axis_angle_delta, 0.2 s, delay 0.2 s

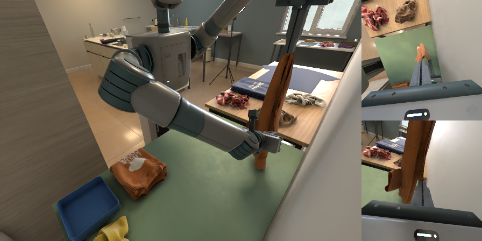R 675 -20 272, 9 92 -39, 98 -2 19, 3. L 626 44 570, 1 10 -99, 100 -9 0, 3. Base. Camera 778 -614 699, -59 57 -57, 71 70 -4

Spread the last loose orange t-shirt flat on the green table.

right position: -0.7 -2.5 1.3; rotation: -0.98 0.17 -0.05 2.9; gripper: 0.0
left position: -1.0 1.1 -0.1; rotation: 0.00 0.01 -1.00 18.7; gripper: 0.0
base: 0.0 0.0 0.0
